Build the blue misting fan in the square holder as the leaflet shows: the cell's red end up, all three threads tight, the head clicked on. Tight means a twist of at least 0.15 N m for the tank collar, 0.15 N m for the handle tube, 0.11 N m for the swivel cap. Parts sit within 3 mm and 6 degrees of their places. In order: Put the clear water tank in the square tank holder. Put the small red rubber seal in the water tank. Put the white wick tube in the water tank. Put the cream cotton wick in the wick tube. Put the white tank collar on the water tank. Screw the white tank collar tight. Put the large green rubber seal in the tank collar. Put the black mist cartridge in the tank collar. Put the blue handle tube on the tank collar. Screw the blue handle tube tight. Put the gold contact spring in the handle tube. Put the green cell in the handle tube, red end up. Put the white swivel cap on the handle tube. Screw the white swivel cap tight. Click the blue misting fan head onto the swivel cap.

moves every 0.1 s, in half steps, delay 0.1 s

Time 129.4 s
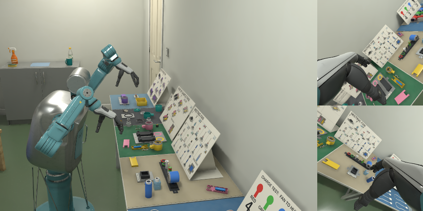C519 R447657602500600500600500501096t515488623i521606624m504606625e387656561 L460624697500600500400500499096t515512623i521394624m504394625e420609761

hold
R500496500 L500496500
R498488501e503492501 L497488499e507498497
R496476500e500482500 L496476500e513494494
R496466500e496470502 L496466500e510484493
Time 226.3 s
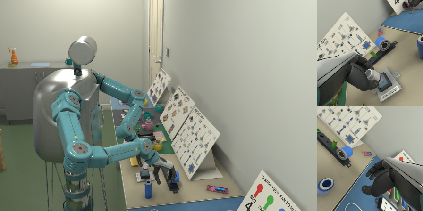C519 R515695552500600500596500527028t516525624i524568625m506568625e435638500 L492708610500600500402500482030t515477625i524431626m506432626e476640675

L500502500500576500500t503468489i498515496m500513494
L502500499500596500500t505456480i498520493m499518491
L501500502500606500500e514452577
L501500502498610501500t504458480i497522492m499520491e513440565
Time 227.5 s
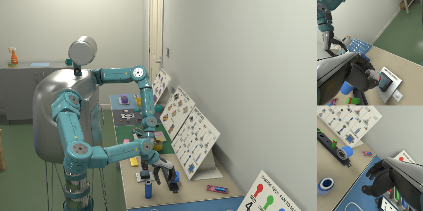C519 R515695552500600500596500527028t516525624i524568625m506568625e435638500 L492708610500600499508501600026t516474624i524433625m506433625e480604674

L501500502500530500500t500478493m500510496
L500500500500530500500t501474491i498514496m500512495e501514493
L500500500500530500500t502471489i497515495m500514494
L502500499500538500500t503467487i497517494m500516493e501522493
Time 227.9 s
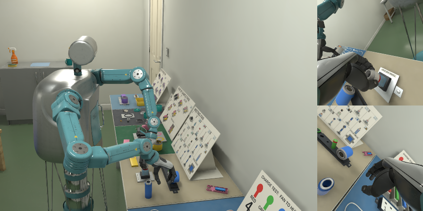C519 R515695552500600500596500527028t516525624i524568625m506568625e435638500 L491708610500600499530501595025t515474624i524433625m506433625e480606673

L501500497500568500500e499546489
L499500498500594500500t503466486i497518494e497574479
L501500502502606499500t503467487e488588459
L501502502502596499500t503469488i498516495m500515494e477582447
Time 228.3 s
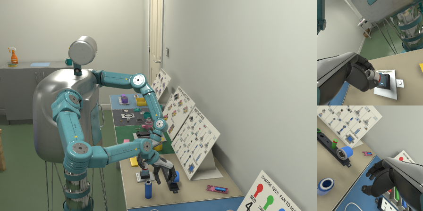C519 R515695553500600500596500527028t516525624i524568625m506568625e435638500 L491708610499600499572501569025t515473624i524433625m506433625e480615671

L501500502502556499500t502470489m500514495
L501500502t502472490i498515495m500513495
Lt502473491i497514496m499512496
Lt502475492i497513496
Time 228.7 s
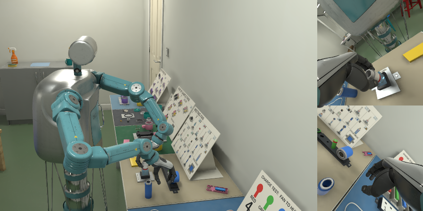C519 R515695553500600500596500527028t516525624i524568625m506568625e435638500 L491708610499600500592501540025t514474624i524433625m507433625e477625664

Lt502478493i498511497m499510496
Lt501490498i499505499m500505499
Lt501500500i501500500m501500500
L502500499500496500500t500501500i500499500m501499500e501506511
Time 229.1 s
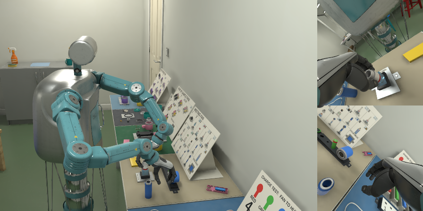C519 R515695552500600500596500527028t516525624i524568625m506568625e435638500 L491708610499600500591501540027t514475624i524433625m506433626e477625664

L500500500500488500500t500501500i500498500m501498500e507506519
L500500500500474500500t500501500i500498500m500498500e510500540
L500498500500456500500t500503500i500496500m500496500
L500500500500430500500t501506500i500494500m500494500
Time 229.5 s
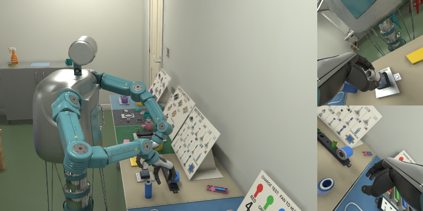C519 R515695552500600500596500527028t516525624i524568625m506568625e435638500 L492708610500600500582500557032t514477624i525430626m507430626e479625671

L500500500500408500500t501505500i499495500m500496500
L500500500500396500500t501503500i499498500
L499498498500392500500
L498498496498392501500
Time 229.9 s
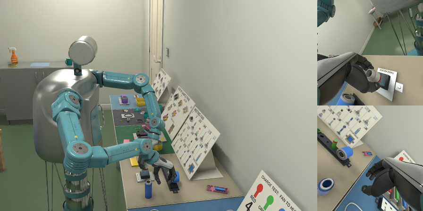C519 R515695553500600500596500527028t516525624i524568625m506568625e435638500 L492708610500600501525500597041t515481624i524425626m507425626e482614683

L499498498498392501500t500499500
L502500499497390499500e484432432
L505500502499390498500e489474452
L505504506502390499500e500514485
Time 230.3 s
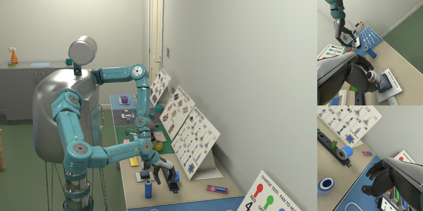C519 R515695552500600500596500527028t516525624i524568625m506568625e435638500 L492708609500600498449501586040t515481624i524426626m507425626e480601672

L503502505502392499500e508554507
L498502501502392499500e509590515
L498502501503392501500e503620512
L500500500501392502500e489638501
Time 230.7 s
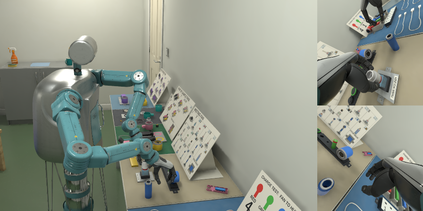C519 R515695553500600500596500527028t516525624i524568625m506568625e435638500 L492708610501600499403501525040t515481624i524426626m507425626e481617674

L502500499500392500500e473644484
L498502501502422499500e470606479
L498504501502464499500
L503502501500490500500
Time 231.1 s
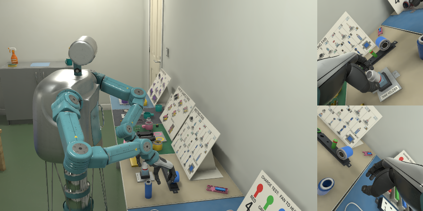C519 R515695552500600500596500527028t516525624i524568625m506568625e435638500 L492708610500600500404500471040t515481624i524426626m507425626e477637672

hold
hold
Lt500496500i500504500m500505500
L500500500500502500500t500495500i500505500m500506500e496512506
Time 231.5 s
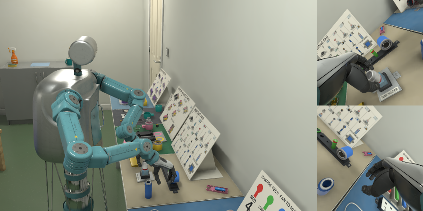C519 R515695552500600500596500527028t516525624i524568625m506568625e435638500 L492708610500600500405500470039t515480624i524426626m507426626e476638672

L500500500500508500500t500495500i500505500e496516511
L500502500500516500500t500495500i500506500m500506500e499514516
L500502500500532500500t500501500i500505500m500505500e502514532
L500500500500550500500t501485496i499507498m499507497
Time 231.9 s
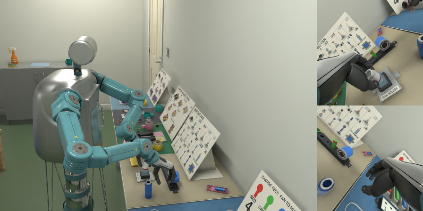C519 R515695552500600500596500527028t516525624i524568625m506568625e435638500 L492708610500600500402500482029t516477625i524433626m507433626e476641676

L502500499500576500500t503468488i498513495m499513493
L502500499500596500500t504456480i497518493m499518491
L500500500498606501500i498519493e515450575
L501500502498610501500i497521492m499520491
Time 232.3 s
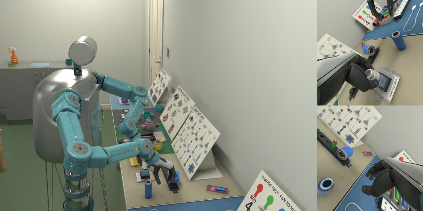C519 R515695552500600500596500527028t516525624i524568625m506568625e435638500 L492708610500600501410500544025t517473624i524433625m506434625e479634689

L500500500498610501500e514422535
L500500500498606501500t503462483i497520493m499519492
L500500500498590501500t502465485i498519494m501517493e512402464
L502500499498572501500t501468487i499517495m501515494
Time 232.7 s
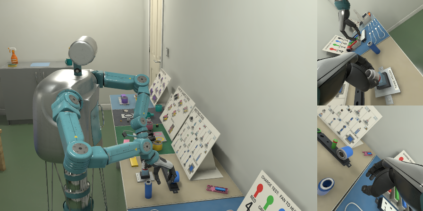C519 R515695553500600500596500527028t516525624i524568625m506568625e435638500 L491708610500600500464500593025t517473624i523433625m505434625e482617691

L504498498500562500500t500471489i498515495m501514494
L504498498500554500500t500473491i498514496m500513495e490438412
L504498500500544500500t499476492i498512497m500512496e492476451
L499500503501536502500t499477493m499511496
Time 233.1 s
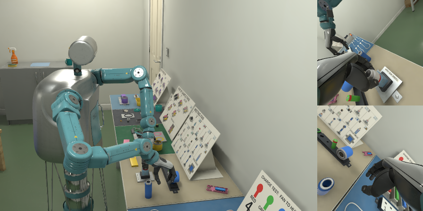C519 R515695552500600500596500527028t516525624i524568625m506568625e435638500 L492708610501600499500501600025t516474624i524433625m507434625e481604677

L498500501501532502500t499478493i499511497m499510496e499508489
L500500500501530502500t500478493m499511496
L500500500502530499500t501476492m500512495e501514493
L500500500502532499500t502471490i498514496m500515494
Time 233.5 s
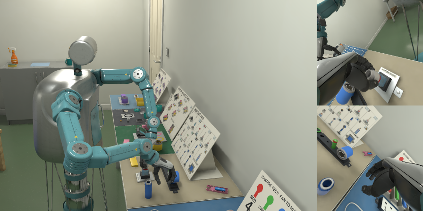C519 R515695552500600500596500527028t516525624i524568625m506568625e435638500 L492708610500600500526500597025t515474624i524433625m506433625e481606674

L499500498500554500500t502468488i497516495m500516493e499530489
L499500498498584501500e499560483
L500500500500604500500e493584470
L501502502502608499500t502469488e479592450
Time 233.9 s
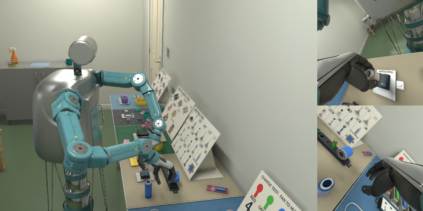C519 R515695553500600500596500527028t516525624i524568625m506568625e435638500 L491708610499600499573501569025t515474624i524433625m506433625e480617670

L501502502502576499500
L501500502502534499500t502471489i498514495m499514494
Lt502472490i498514496
hold
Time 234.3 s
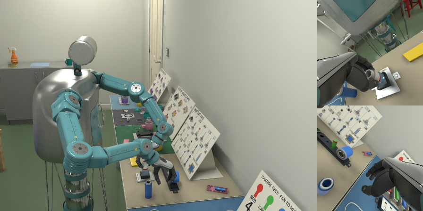C519 R515695552500600500596500527028t516525624i524568625m506568625e435638500 L491708610499600500592501540025t515474624i524433625m506433625e477625663

Lm500513495
Lt501482495i499509498m500509497
Lt500496499i500502499m500502499e501506506
L500500500500496500500t500501500i500499500m500499500
L500500500500492500500t500501500i500499500m500499500
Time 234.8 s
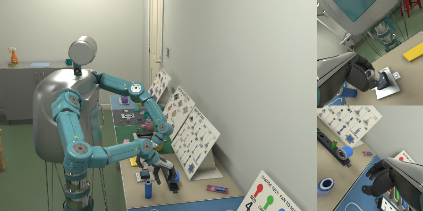C519 R515695552500600500596500527028t516525624i524568625m506568625e435638500 L492708610500600500592500540027t515475624i524433625m506433625e478626664

L500500500500482500500t500501500i500498500m500498500e508500527
L500500500500464500500t500502500i500498500m500498500
L500500500500444500500t500506500i500493500m500494500
L502500499499420498500i499493500
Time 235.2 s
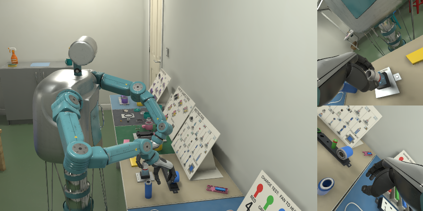C519 R515695552500600500596500527028t516525624i524568625m506568625e435638500 L492708610500600500582500557032t515477624i524430625m506430625e480624672

L500500500500402500500t500503500i500495500
L500498500498392501500i499500500
L499498498498390501500i500502500m501500500
L496498497498392501500
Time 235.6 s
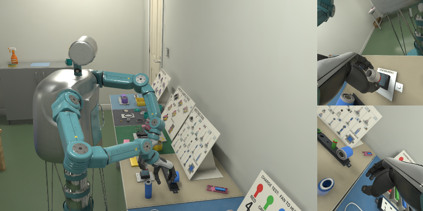C519 R515695553500600500596500527028t516525624i524568625m506568625e435638500 L492708610500600500525500597041t515481624i524425625m506425625e482611682

L499498498498392501500e486422436
L504500500497392499500e485454441
L506502504501390497500e494494468
L504502505502392499500e504534494
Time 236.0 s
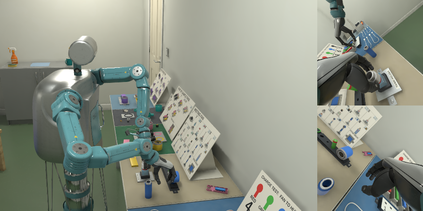C519 R515695552500600500596500527028t516525624i524568625m506568625e435638500 L492708609499600498458501591040t515481624i524426625m507425625e480601673

L501502502502392499500e510572511
L500502500502392499500e507608514
L498500501503392501500e497630508
L500500500500392500500e481642493
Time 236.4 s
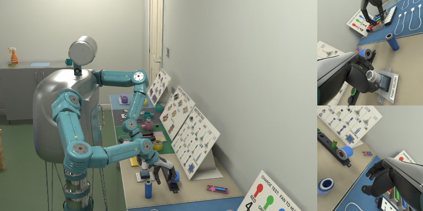C519 R515695552500600500596500527028t516525624i524568625m506568625e435638500 L492708610500600499403501524040t515481624i524426625m507425625e481621674

L500502500500404500500e469630481
L500502500500442500500
L501502502
hold
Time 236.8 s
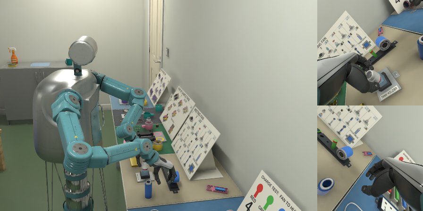C519 R515695552500600500596500527028t516525624i524568625m506568625e435638500 L492708610500600500404500470040t515481624i524426625m507426625e477637672

hold
Lt501499500i500501500m500501500e496512502
L502502499500502500500t501494500i500505500m500505500
L500502500500506500500t500490500e495514509
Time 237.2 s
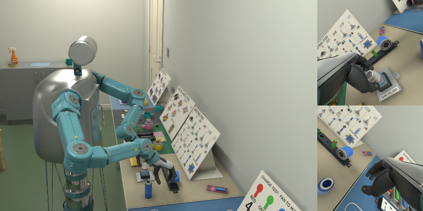C519 R515695552500600500596500527028t516525624i524568625m506568625e435638500 L492708610500600500404500471039t515481624i524427625m507426625e476639672

L500500500500514500500t500494500i500505500m500505500e499514516
L500500500500532500500t500496500i500505500m500505500e500516533
L502500499500552500500t500494499i500504499m500504499
L502500499500576500500t502477493i499511497m499510496
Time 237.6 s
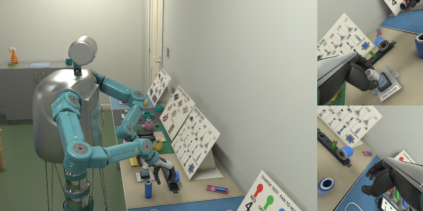C519 R515696552500600500596500527028t516525624i524568625m506568625e435638500 L492708610500600500402500482029t515475625i524431626m507431626e476641676

L500502500500596500500t504461483i498517494m499517492
L500500500500606500500t505457479i497520493m499519491e515450575
L501500502500610500500i497521492m499520491
L500500500498610501500t504459480i497522492e515420537
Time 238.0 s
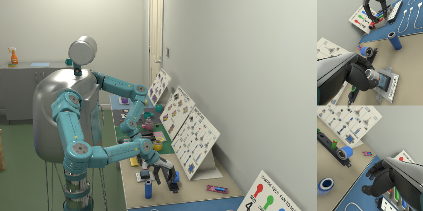C519 R515695553500600500596500527028t516525624i524568625m506568625e435637500 L492708610500600501415500553025t516472624i524432625m506432625e480631692

L500500500499606503500t504460481
L503500501499590503500t503464484i496519494m500518493e513400461
L502500499498574501500t502467487i496517495m500516494
L504498498497564499500t502470488i496515495m500515494
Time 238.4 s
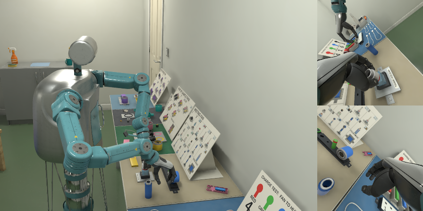C519 R515695552500600500596500527028t516525624i524568625m506568625e435638500 L491709610500600500470500596024t516472624i525433625m506432625e482612686

L505498497497554499500t501473490i498515496m500514495e489436415
L506498499500542500500t501474491i498514496m500513495e492474449
L501500502503534501500t501475491i498513496e497498479
L500500500503532501500t501476492m500512495e499508489
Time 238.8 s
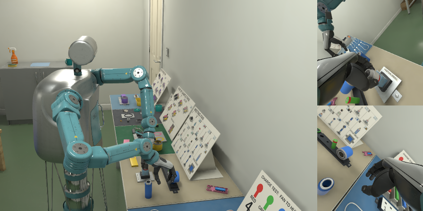C519 R515695552500600500596500527028t516525624i524568625m506568625e435638500 L492708610501600499504501600025t516472624i525433625m505432625e481604676

L500500500501532502500t500477492
L500500500500530500500t500475491e500512491
L500500500500532500500t501472490i497514496m501513495e499514494
L499500498500554500500t502470488i497515495m500515494e499532489
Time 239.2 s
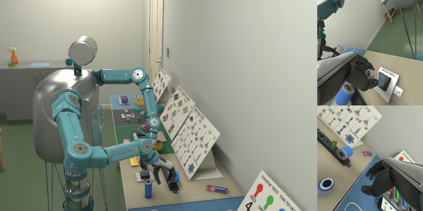C519 R515695552500600500596500527028t516525624i524568625m506568625e435638500 L492708610500600499529501596025t515473624i524433625m505432625e481607673

L499500498500584500500e498560481
L502502499500602500500t502469488i498516495m500515494e491582467
L503502501501606497500e483592449
L501500502502576499500
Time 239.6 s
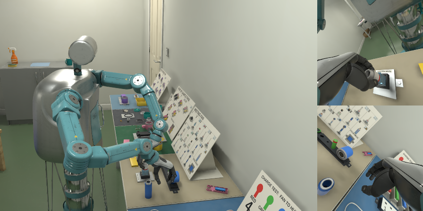C519 R515695553500600500596500527028t516525624i524568625m506568625e435638500 L492708610499600499579501561025t515473624i524433625m506432625e479622667

L501500502502534499500
L500500500t502470489i497515496
hold
Lt502472490i497514496m500514495
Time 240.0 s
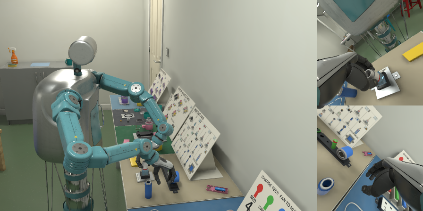C519 R515695552500600500596500527028t516525624i524568625m506568625e435638500 L491708610500600500592500540025t515473624i525433625m506432625e477625663

Lt501481494i498510497m500509497
Lt500495499i500502499m500502499e501508506
L502500499500498500500t500501500i500499500m500499500
L500500500500492500500t500501500i500499500m500499500
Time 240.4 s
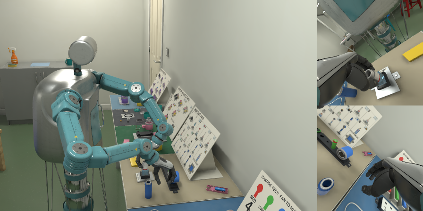C519 R515695552500600500596500527028t516525624i524568625m506568625e435638500 L492708610500600500591500540027t515474624i525432625m506431625e477627664

L500500500500482500500t500501500i500498500m500498500e508498527
L500500500500464500500t500502500i500498500m500498500e513498551
L500500500500444500500t500507500i500494500m500494500e515500575
L501498502500420500500i499494500e514494597
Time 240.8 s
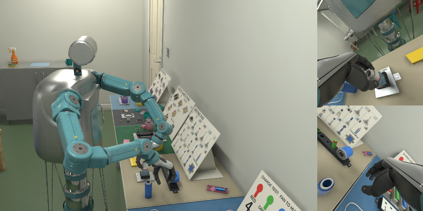C519 R515695552500600500596500527028t516525624i524568625m506568625e435638500 L492709610500600500582500557032t515476624i525429625m506429625e480626674

L500498500499402498500t500504500i499496500m500498500
L501498497497392499500i499500500
L498498496498398501500
L498500501498422501500
